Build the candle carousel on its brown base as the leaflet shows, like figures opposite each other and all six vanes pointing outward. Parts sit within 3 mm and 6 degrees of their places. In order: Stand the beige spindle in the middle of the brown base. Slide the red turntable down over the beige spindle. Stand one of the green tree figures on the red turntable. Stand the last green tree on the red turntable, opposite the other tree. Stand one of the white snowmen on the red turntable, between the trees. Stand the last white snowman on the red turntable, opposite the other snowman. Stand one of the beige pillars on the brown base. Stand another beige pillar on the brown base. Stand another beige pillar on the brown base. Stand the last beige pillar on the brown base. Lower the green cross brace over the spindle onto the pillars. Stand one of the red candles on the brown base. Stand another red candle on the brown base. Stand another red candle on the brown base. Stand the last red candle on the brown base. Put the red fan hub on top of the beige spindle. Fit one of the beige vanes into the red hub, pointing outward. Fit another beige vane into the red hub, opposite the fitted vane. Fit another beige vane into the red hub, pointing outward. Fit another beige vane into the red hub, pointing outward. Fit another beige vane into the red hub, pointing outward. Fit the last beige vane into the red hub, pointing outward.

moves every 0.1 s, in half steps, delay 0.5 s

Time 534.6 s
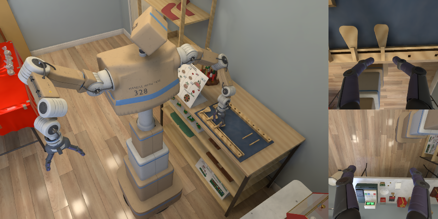C546 R397723389500600500586500551126t500426646i500574647e374642438 L605832541500600500552500414043t500530646i500470647e593723578

L498498504
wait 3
L500504502t500495500i500505500
L498512502
L496522500t500495500i500505500
L496530500t500495500i500505500
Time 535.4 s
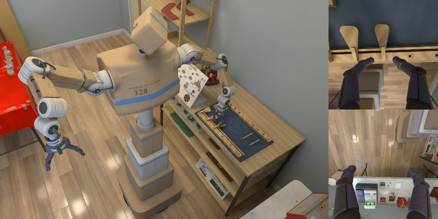C546 R397723389500600500586500551126t500426646i500574647e374642438 L605832541500600500552500414043t500530646i500470647e593723578

L498534502t500495500i500505500
L498534502t500495500i500505500
L498524502t500495500i500505500
L498514500t500495500i500505500
Lt500495500i500505500
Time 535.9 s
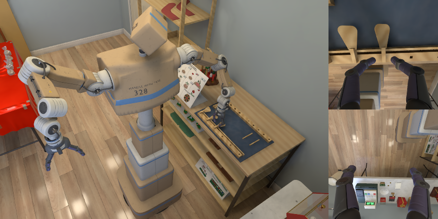C546 R397723389500600500586500551126t500426646i500574647e374642438 L604835542500600501552500414034t500526646i500475647e592725577

Lt500495500i500505500
Lt500495500i500505500
Lt500495500i500505500
Lt500500501i500505500
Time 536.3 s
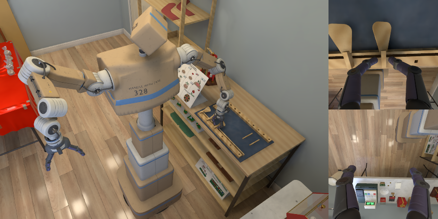C546 R397723389500600500586500551126t500426646i500574647e374642438 L604842542500600500552500414023t500520646i500480647e590730575

Lt500497499i500505498
Lt500491496i500513494
Lt500484492i500520489
Lt500483491i500522488
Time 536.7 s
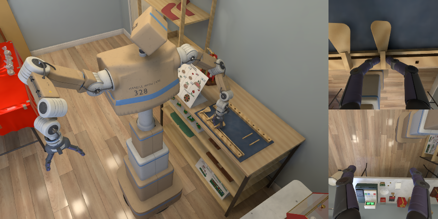C546 R397723389500600500586500551126t500426646i500574647e374642438 L604843541500600500552500414011t500514646i500486647e589731574

L500492502t500483492i500522489
L498484502
L498474502
L498462502
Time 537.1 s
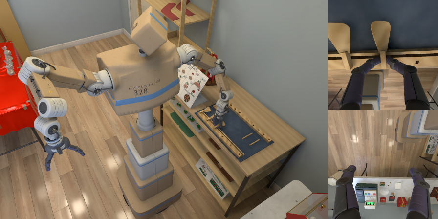C546 R397723389500600500586500551126t500426646i500574647e374642438 L604843541500600500552500414008t500513646i500488647e589731574

L500444502
L498426502
L498408502
L500392502
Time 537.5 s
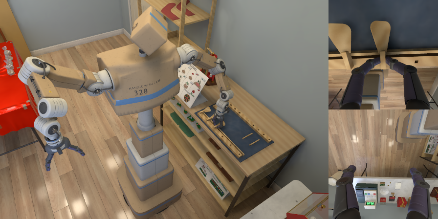C546 R397723389500600500586500551126t500426646i500574647e374642438 L604842541500600500552500414006t500511646i500489646e590730575

L500380502
L500370500
L498368500
L498368502
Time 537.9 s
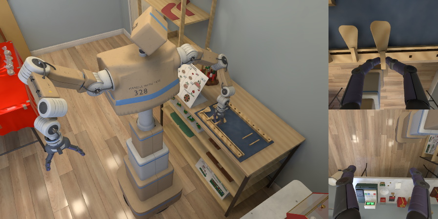C546 R397723389500600500586500551126t500426646i500574647e374642438 L604831542501600500552500414006t500511646i500489646e593722578

L496380502
L498396502
L498426502
L500452502
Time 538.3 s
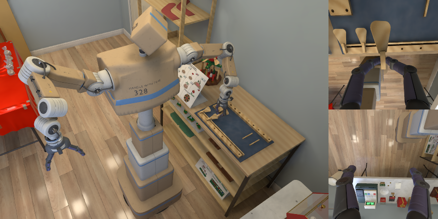C546 R397723389500600500586500551126t500426646i500574647e374642438 L604808541501600500552500414006t500511646i500489646e600700580

L500474502
hold
hold
hold
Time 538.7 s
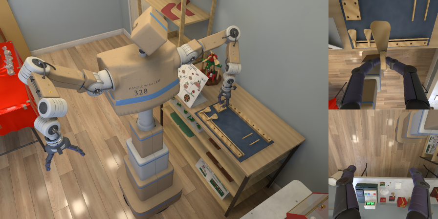C546 R397723389500600500586500551126t500426646i500574647e374642438 L604784541501600501552500414006t500511646i500489646e600671576

hold
B496502500
B488506500
B479511500
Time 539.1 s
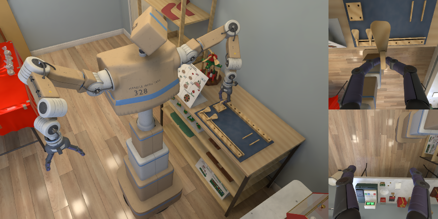C546 R397723389500600500586500551126t500426646i500574647e374642438 L604777542501600501552500414006t500511646i500489646e598665576

B471515500
B463519500
B457523500
B450527499
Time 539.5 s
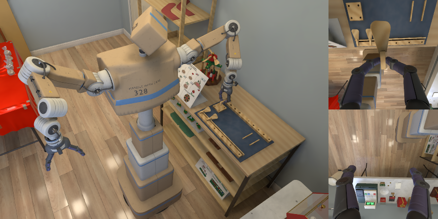C546 R397723389500600501586500551126t500426646i500574647e374642439 L604777542500600501552500414006t500511646i500489646e598665577

B446529499
B443530500
B441531500
B441531500
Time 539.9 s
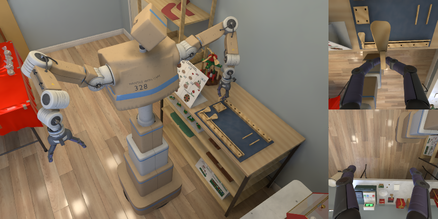C546 R396723402500600500586500551126t500426646i500574647e373642452 L603777554500600500552500414006t500511646i500489646e597664589

B440532500
B444530500
B448528499
B453525499
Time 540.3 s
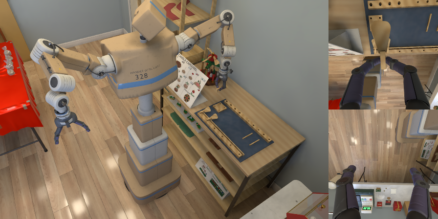C546 R395723426500600501586500551126t500426646i500574647e372642476 L603777579500600501551500414006t500511646i500489646e597665614

B459522500
B466518500
B475513500
B484508500
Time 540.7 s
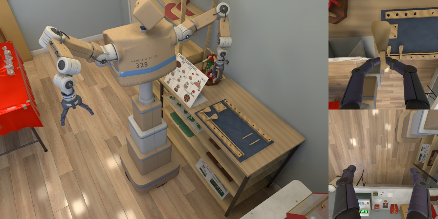C546 R394723454500600500586500551126t500426646i500574647e371642503 L601777606500600500551500414006t500511646i500489646e596665640

B493504500
hold
hold
hold
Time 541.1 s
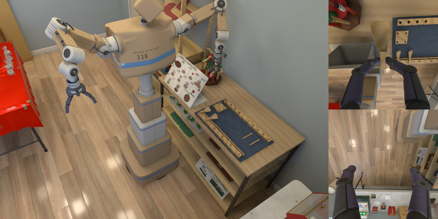C546 R393723474500600500586500550126t500426646i500574647e371642522 L601778626500600500551500414006t500511646i500489646e595665660

hold
hold
hold
hold
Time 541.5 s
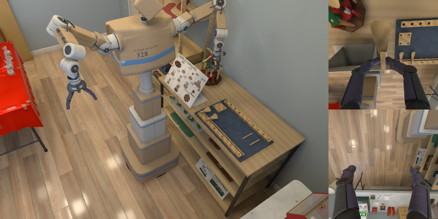C546 R392723478500600500586500550126t500426646i500574647e370642527 L600777630500600500551500414006t500511646i500489646e595665664

hold
L502494512
L505490528500498500500
L509484554
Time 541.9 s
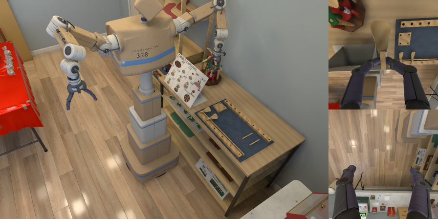C546 R393723478500600500586500550126t500426646i500574647e370642527 L601777630500600500551500414006t500511646i500489646e595665664

L516480576500496498500
L523480595500494498500
L525482609502494500500
L527488615502494500500
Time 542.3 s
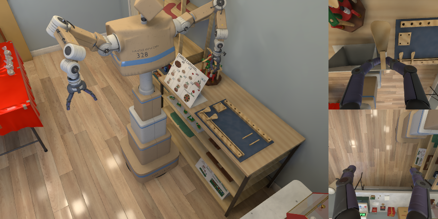C546 R393723477500600500586500550126t500426646i500574647e370642527 L601777630500600500551500414006t500511646i500489646e594664664

L529492619502492498500
L529496617502492498500
L529496619502494498500
L525494615502494498500
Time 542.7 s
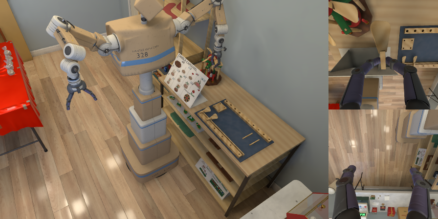C546 R392723478500600500586500550126t500426646i500574647e370642527 L604774644501600501554500416006t500511646i500489646e589656668

L525490615502494498500
L525490611502494498500
L525496605502494498500
L520512589502494498500
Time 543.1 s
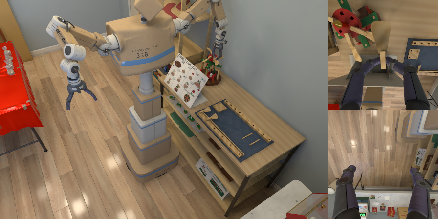C546 R393723478500600500586500550126t500426646i500574647e370642527 L611773668501600502558500419006t500511646i500489646e584652672

L514526570
L509536546502498498500
L505538526
L500528510
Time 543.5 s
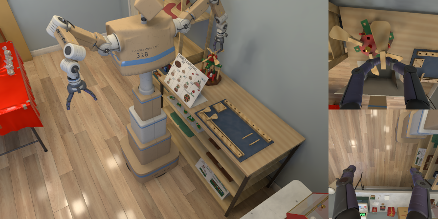C546 R393723478500600500586500550126t500426646i500574647e370642527 L616772691502600502561501421006t500511646i500489646e582655676

L498516504
L498504502
L496500502
hold
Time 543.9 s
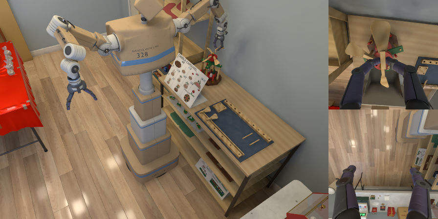C546 R393723478500600500586500550126t500426646i500574647e370642527 L620777706502600503563501423006t500511646i500489646e585664680

hold
hold
L498498502
hold
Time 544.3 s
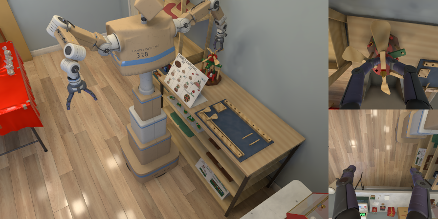C546 R393723478500600500586500550126t500426646i500574647e370642527 L621781707503600503563501423006t500511646i500489646e586668680

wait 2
L496498500
L496502500
L496506500
L496508500
L498508500500498500500
L498506502
L498506502500500500500
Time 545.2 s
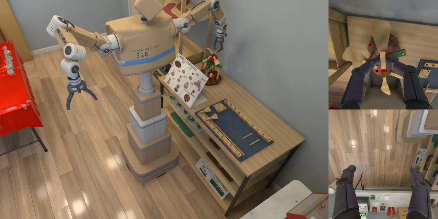C546 R393723478500600500586500550126t500426646i500574647e370642527 L620781707503600503564501423006t500511646i500489646e586669681

L496506500
L496508500
L498508500
L498506502
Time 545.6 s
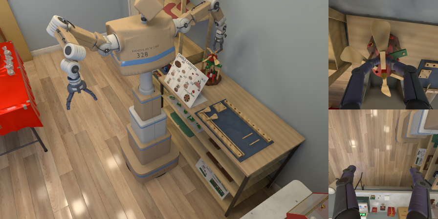C546 R393723478500600500586500550126t500426646i500574647e370642527 L620783707503600503564501423006t500511646i500489646e586670681

L498506502
L496508502
L496508500
L498504500
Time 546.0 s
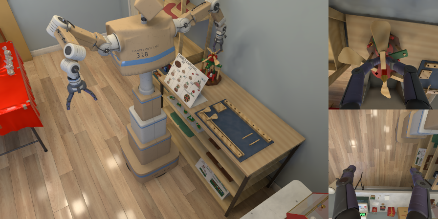C546 R393723478500600500586500550126t500426646i500574647e370642527 L620785707503600503564501423006t500511646i500489646e587672681

L498500500
hold
hold
hold
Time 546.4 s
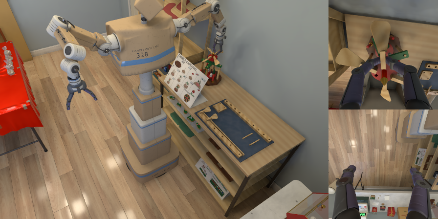C546 R393723478500600500586500550126t500426646i500574647e370642527 L620787707503600503564501423006t500511646i500489646e588674681

hold
hold
L496498502
hold
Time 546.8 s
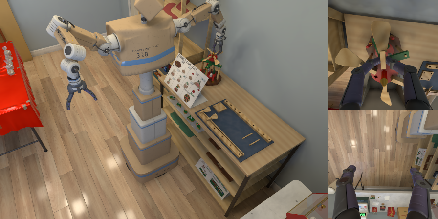C546 R393723478500600500586500550126t500426646i500574647e370642527 L620788707503600503564501423006t500511646i500489646e588674680

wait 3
Lt500491497i500511496
Lt500501500i500501500
Lt500502500i500498500
Lt500504500i500496500
Lt500510500i500490500
Lt500517500i500482500
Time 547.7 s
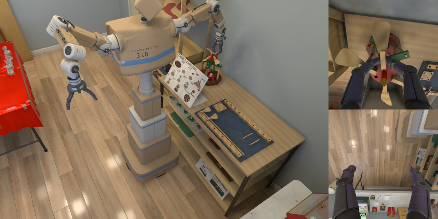C546 R393723478500600500586500550126t500426646i500574647e370642527 L620788707503600503564501423006t500511646i500489646e588674681

Lt500514500i500486500
Lt500507500
hold
hold
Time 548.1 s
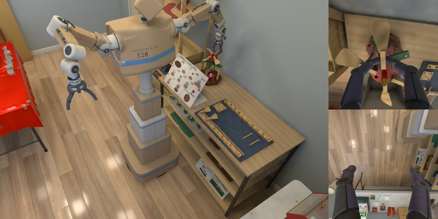C546 R393723478500600500586500550126t500426646i500574647e370642527 L620788707503600503564501423011t500514646i500486646e588674681

L498494500
L498490500
L496484500
L496476500
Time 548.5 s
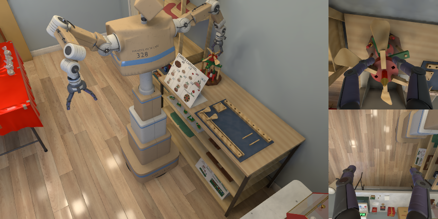C546 R393723478500600500586500550126t500426646i500574647e370642527 L620789707503600503564501423042t500530646i500471647e588674681

L496466500
L496456500
L496454498
L498452500
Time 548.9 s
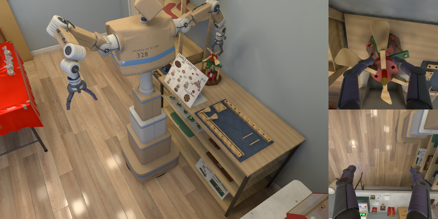C546 R393723478500600500586500550126t500426646i500574647e370642527 L620788707503600503564501423043t500530646i500470647e588674681

L498458500
L496466502
L498478500
hold
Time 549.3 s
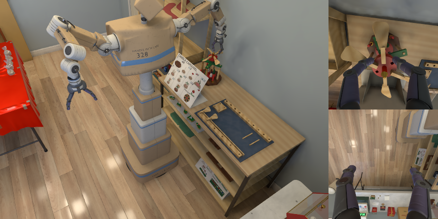C546 R393723478500600500586500550126t500426646i500574647e370642527 L620782707503600504564501423043t500530646i500470647e586669680

hold
hold
B502498500
B510493500
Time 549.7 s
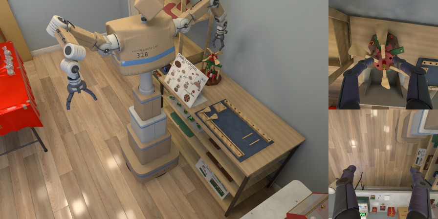C546 R393723478500600500586500550126t500426646i500574647e370642527 L620774707503600504564501423043t500530646i500470647e584662680

B520486500
B531478500
B539472501
B543470501
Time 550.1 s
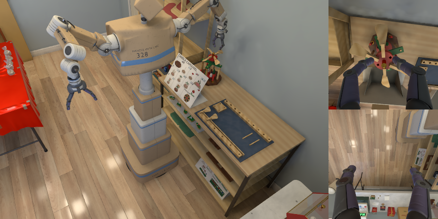C546 R393723478500600500586500550126t500426646i500574647e370642527 L620773707503600503564501423043t500530646i500470647e584661679

B543469500
B541470500
B537474501
B528481501
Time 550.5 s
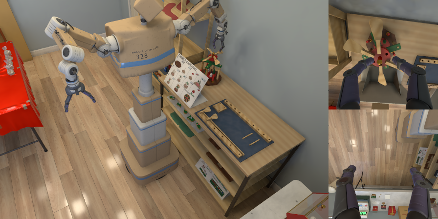C546 R392722470500600500586500550126t500426646i500574647e370642518 L619773699503600503564500423043t500530646i500470647e583661670

B517488500
hold
hold
hold
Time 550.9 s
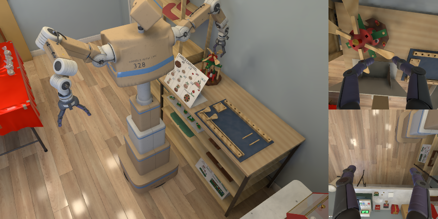C546 R390723447500600501586500551126t500426646i500574647e368642497 L617773676503600504564501423043t500530646i500470647e581662650

hold
hold
hold
hold
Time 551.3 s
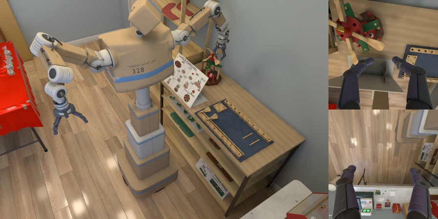C546 R389723437500600501586499551126t500426646i500574647e366642487 L615772667503600504564501423043t500530646i500470647e580662640

L496496502
hold
hold
L496500488
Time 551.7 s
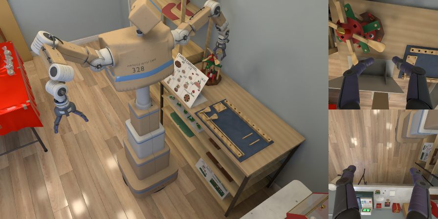C546 R390723438500600500586500551126t500426646i500574647e367642487 L616773668503600503564501423043t500530646i500470647e580661640

L491502472
L485506448500502500500
L480512426500504500500
L478520405498504500500
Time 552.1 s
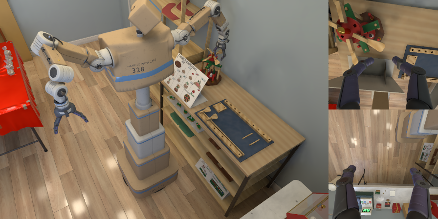C546 R389723438500600500586500551126t500426646i500574647e367642487 L616773668503600503564501423043t500530646i500470647e580661640

L473524391498506502500
L473524387498506502500
L471524385498506502500
L471522385498504500500
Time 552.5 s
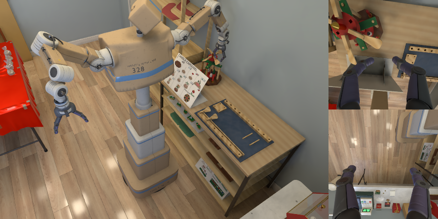C546 R389723438500600500586500551126t500426646i500574647e367642487 L615774662503600503564501423043t500530646i500470647e580660639

L471522383498504500500
L473520387498506502500
L473522387498506502500
L475532397
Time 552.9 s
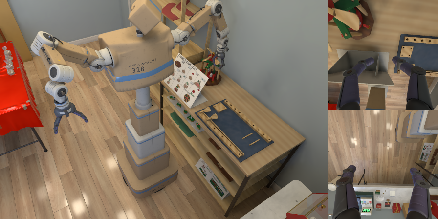C546 R389723438500600500586500551126t500426646i500574647e367642487 L610779641502600503561501420043t500530646i500470647e582658635

L476546403498504500500
L478564407498504500500
L480576416500504500500
L480586420500504500500
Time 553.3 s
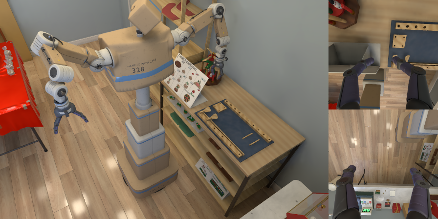C546 R389723438500600500586500551126t500426646i500574647e367642487 L605784617502600502558501418043t500530646i500470647e586663632

L482586422498504500500
L480588422498504500500
L480586422e485614440
L480584424500504498500
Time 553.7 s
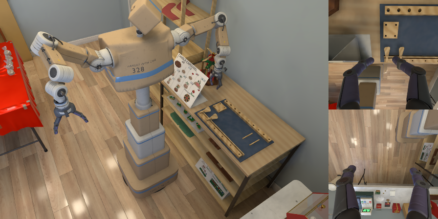C546 R389723438500600500586500551126t500426646i500574647e367642487 L600793596501600501555500417043t500530646i500470647e593680630

L482576428500504498500
L485566440
L489550454498502498500
L493530474498502498500
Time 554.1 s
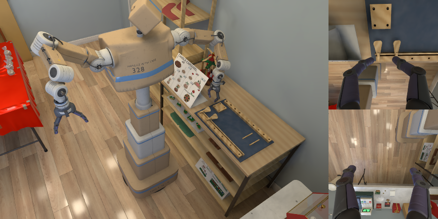C546 R389723438500600500586500551126t500426646i500574647e367642487 L597811580500600500553500415043t500530646i500470647e593710624

L496514488
L498504496
L500502498
hold
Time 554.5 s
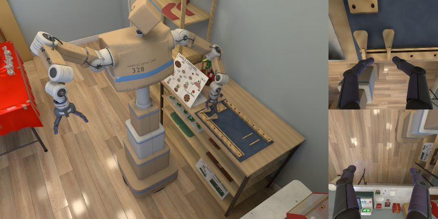C546 R389723437500600500586500551126t500426646i500574647e367642487 L593828565499600501552501414043t500530646i500470647e588728610

hold
hold
hold
hold
